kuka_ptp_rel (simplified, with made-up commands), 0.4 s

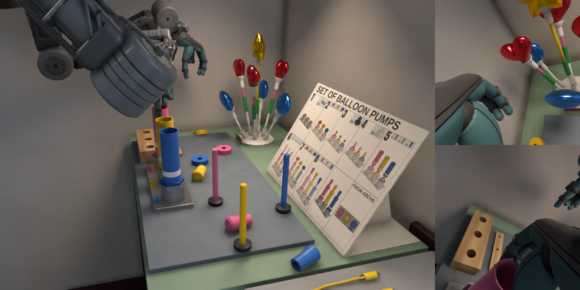R joints 39 21 -81 107 38 -56 7, 327 117 965, -1 1 -100, 25 97 0, 38, tips 15 19 124, 24 71 126, 6 72 125, -10 42 56. L joints -3 13 2 118 -8 -86 36, 477 350 1015, 0 -1 -100, -81 -58 1, 56, tips 15 -11 125, 23 -82 126, 6 -83 125, -10 -40 66. Torso joints 532. Base. Camera 209 -912 1285, 25 89 -38, 96 -27 -1

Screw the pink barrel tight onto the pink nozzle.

R: PTP_REL {A1 -15.84, A2 -8.55, A3 5.34, A4 1.55, A5 -37.52, A6 -21.60, A7 39.46}
R: GRIP(22.8)
L: PTP_REL {A1 0.10, A2 -0.01, A3 -0.03, A4 -0.08, A5 -0.01, A6 0.01, A7 0.01}
L: GRIP(56.8)
